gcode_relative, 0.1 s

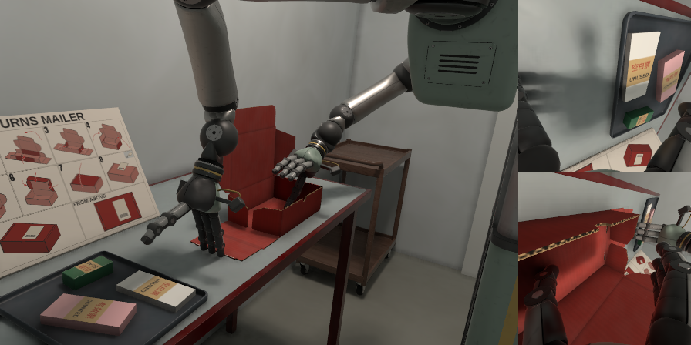R 410 -33 78, 12 82 -56, -14 57 81, 126, tips 0 -74 145, 23 74 146, 0 74 147, -23 75 147. L 442 342 44, 1 45 -90, 1 90 45, 126, tips 0 102 125, 23 -102 129, 0 -102 129, -23 -102 129. Base. Camera -17 865 407, 48 -83 -28, -86 -51 6

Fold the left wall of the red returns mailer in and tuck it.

T2 G91 G1 X-0.2 Y-3.7 Z0.1 A0.0 B0.0 C0.0 S125.9
